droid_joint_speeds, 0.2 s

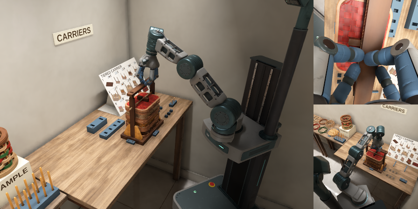R joints -37 99 41 34 55 104 -26, 404 -317 1114, 23 -1 -97, 1 -100 1, 33, tips 0 -16 150, 9 0 147, 0 36 157, -25 0 155. Torso joints 584. Base. Camera 899 775 1646, -41 -77 -49, -89 45 2

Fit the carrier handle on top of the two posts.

[-0.17, 0.14, 0.16, -0.11, 0.19, -0.04, -0.16, 0.88, 0.000, 0.000, 0.000, 0.000, 0.000, 0.000, 0.000, 0.000, 0.000, 0.000, 0.000, 0.000, 0.000, 0.000, 0.000, 0.00]
